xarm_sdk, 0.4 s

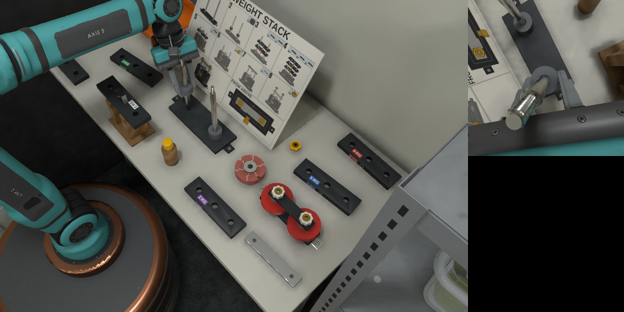R 441 -229 108, -22 -31 -93, -79 62 -2, 35. Camera -195 -677 1001, 47 22 -85, 43 -91 0
arm.set_servo_cartesian([441.0, -228.9, 108.2, -178.9, -22.2, -128.5])
arm.set_gripper_position(272)

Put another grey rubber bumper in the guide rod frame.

arm.set_servo_cartesian([441.2, -229.2, 33.7, -177.9, -22.1, -128.7])
arm.set_gripper_position(219)
